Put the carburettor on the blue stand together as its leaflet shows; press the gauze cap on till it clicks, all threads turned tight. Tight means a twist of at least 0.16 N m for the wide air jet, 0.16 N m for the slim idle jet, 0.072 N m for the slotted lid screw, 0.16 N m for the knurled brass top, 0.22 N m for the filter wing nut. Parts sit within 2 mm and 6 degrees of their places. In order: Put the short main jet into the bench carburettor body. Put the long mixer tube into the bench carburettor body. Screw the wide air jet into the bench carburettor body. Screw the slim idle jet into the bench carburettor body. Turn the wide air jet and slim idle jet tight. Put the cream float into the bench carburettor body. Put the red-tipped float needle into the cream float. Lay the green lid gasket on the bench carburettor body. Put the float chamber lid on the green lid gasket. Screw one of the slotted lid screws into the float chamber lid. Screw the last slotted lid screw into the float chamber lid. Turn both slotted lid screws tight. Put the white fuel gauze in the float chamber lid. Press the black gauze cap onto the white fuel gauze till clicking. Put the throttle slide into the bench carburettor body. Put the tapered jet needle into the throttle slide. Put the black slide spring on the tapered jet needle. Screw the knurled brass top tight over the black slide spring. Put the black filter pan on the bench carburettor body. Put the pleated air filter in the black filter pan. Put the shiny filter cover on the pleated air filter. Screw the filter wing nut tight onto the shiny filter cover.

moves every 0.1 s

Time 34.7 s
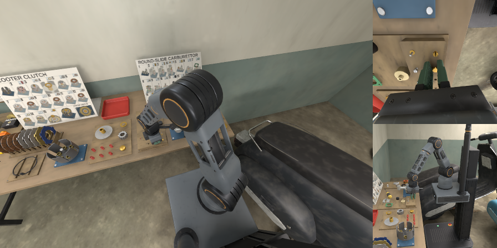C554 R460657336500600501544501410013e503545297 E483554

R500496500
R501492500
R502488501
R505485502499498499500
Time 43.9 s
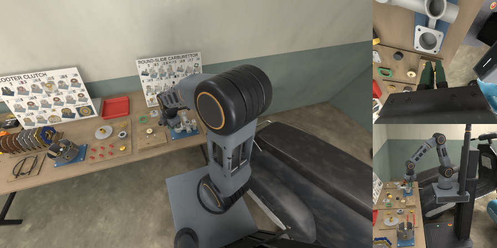C554 R484638348499600500571501429008e520538291 E483554

R545480532501466499500
R546485533501464499500
R547492534500465499500
R545500533500468499500
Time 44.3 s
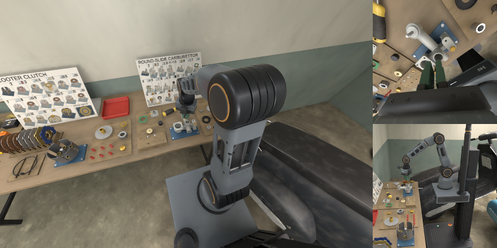C554 R504633362500600500596500472008e525538292 E483554

R535512525500476499500
R522521515501484499500
R511519507501491500500
R504512503
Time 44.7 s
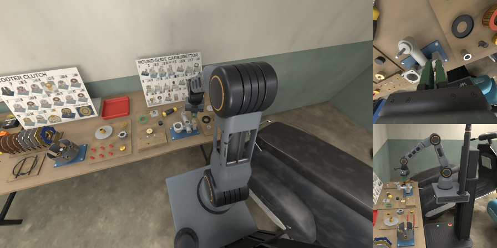C554 R512640368500600501600500493008e526540300 E483554

hold
R499502500
hold
hold
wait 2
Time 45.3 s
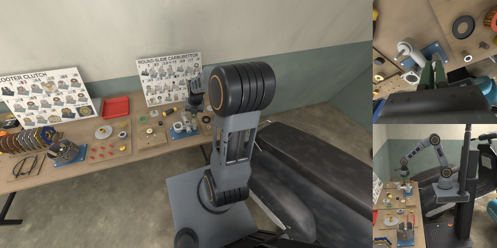C554 R512641368500600501600500493008e526540301 E483554

R500501499499500499500
R500503499
R500504499498500499500
R500504499498500499500
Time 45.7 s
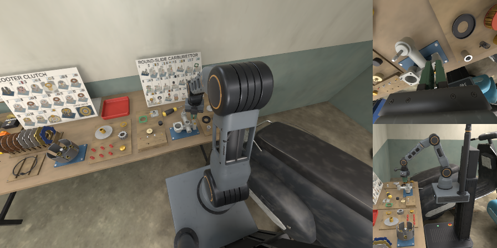C554 R512642367501600499600499493008e526541302 E483554

R500504500499500499500
R500503500
R500503500
R500503500
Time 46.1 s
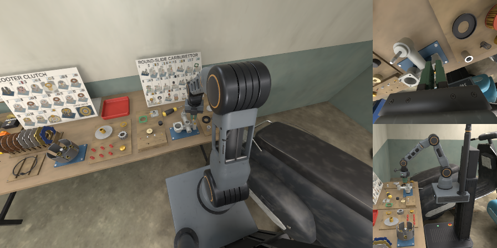C554 R512643367502600498600498493008e525541303 E483554

R500500500
hold
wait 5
R500499500
hold
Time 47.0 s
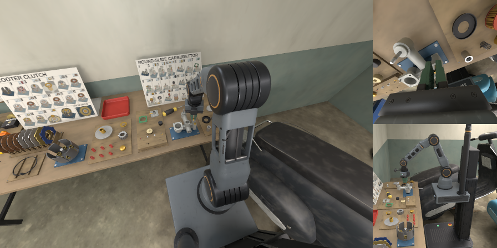C554 R512643367502600498600498493008e525541303 E483554

hold
hold
R500501501
R500502500
R500503500
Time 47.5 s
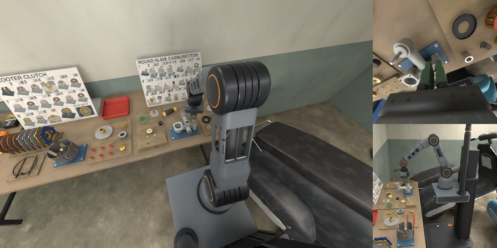C554 R512643367502600498600498493008e525541303 E483554

R500504500
R500505500
R500505500
R500505500
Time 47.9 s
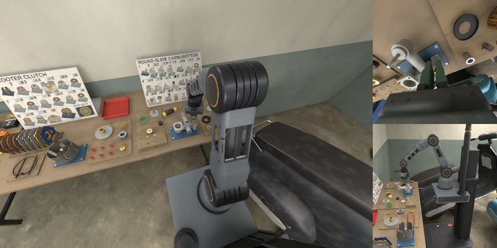C554 R512645367502600498600498493008e525542304 E483554

R500505500
R501504500
R501503500
hold
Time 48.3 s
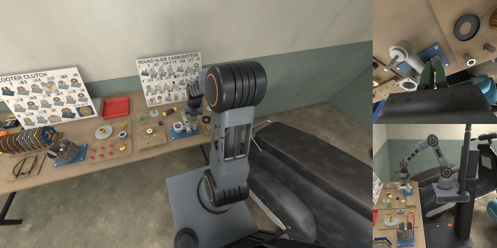C554 R512647368502600498600498493008e525542305 E483554

R500500500
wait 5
R500500500500500500510
hold
hold
hold
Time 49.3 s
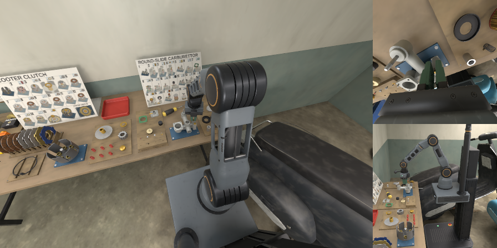C554 R512647367502600498600498493009e525542305 E483554

hold
hold
hold
R500496500
R500492500500500500526
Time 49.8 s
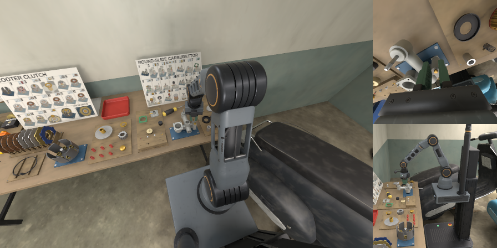C554 R512646367502600498600498493018e525542304 E483554

R500489500501499501500
R500489500502497501500
R501491499502488501500
R502492498501478501500
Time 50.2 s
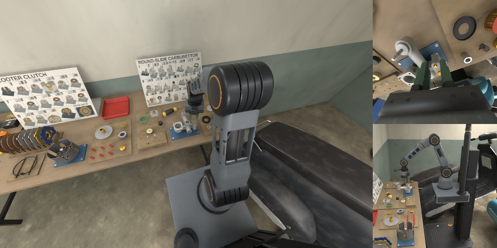C554 R512642367501600501600499501028e526541301 E483554

R503494497500471500500
R503497497500468500500
R503498497500466500500
R503498497500465500500
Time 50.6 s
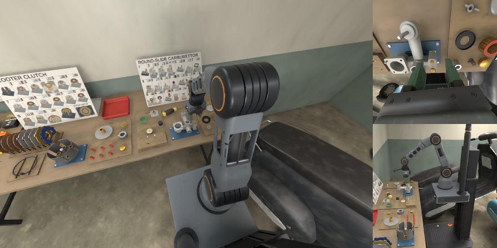C554 R513640366500600501589499546044e527540299 E483554

R503499497500465500500
R503499497500465500500
R504500497500465500500
R504502496500465500500
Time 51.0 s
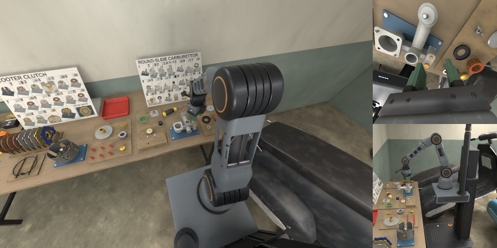C554 R515640365500600501554499584044e527539297 E483554

R504504496500466500500
R503505497500466499500
R503505497500466499500
R503505497500467500500
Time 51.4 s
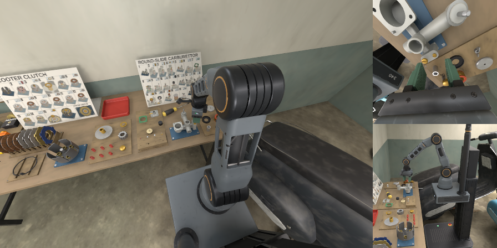C554 R516642363501600500506499600044e527539297 E483554

R503505498500472500500
R502505499500479500500
R501506499500487500500
R501506499
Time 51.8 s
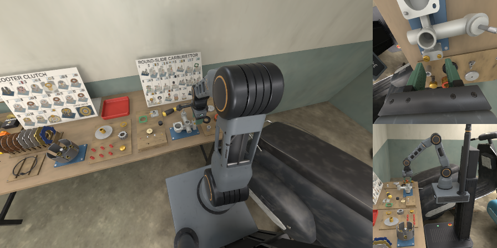C554 R517644362500600501473500596044e527539298 E483554

R500504499
R500502500
hold
hold
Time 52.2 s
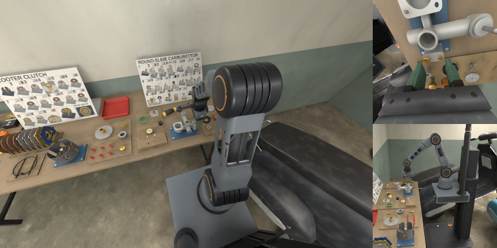C554 R517645362500600501473500596044e527540299 E483554

R500502500
R500504500
R500506499
R500505500
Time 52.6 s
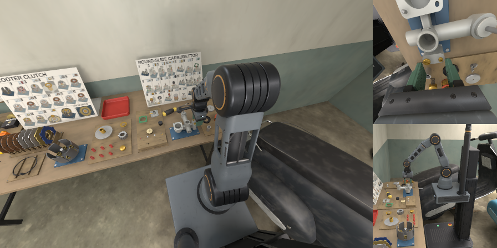C554 R517647362500600500473500596044e527540300 E483554

R499503503
R497500505
R490500501
R482500498
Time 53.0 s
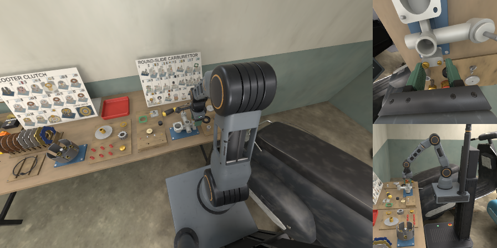C554 R514647363501600500473500596045e526541301 E483554

R478500497
R479499496
R488499493
R498499491
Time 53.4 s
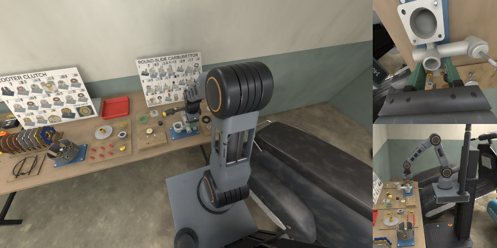C554 R508647360501600501473500596044e525540300 E483554

R510500495
R518500502
R522500503
R521500504
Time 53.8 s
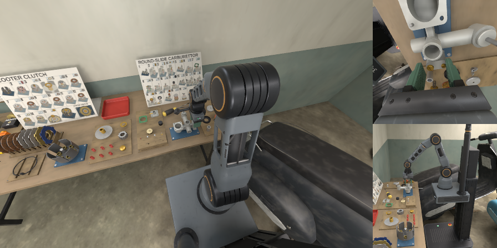C554 R515647360500600501473499596045e526540299 E483554

R513500507
R502500509
R490500505
R482500498
